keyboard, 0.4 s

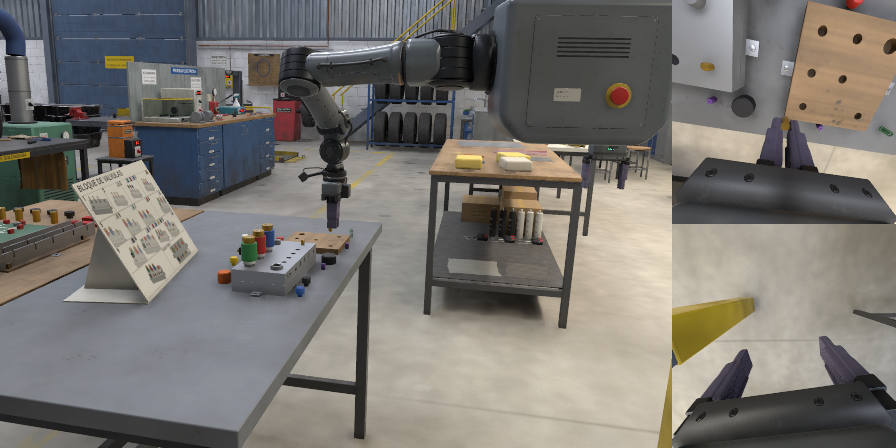R 799 280 1749, 0 100 0, -100 0 5, 94. L -1 390 1651, 0 100 0, 23 0 97, 11. Base. Camera 485, 0 23 97, 100 -2 0

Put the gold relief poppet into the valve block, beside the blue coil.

L> a85 r26 s53 x3
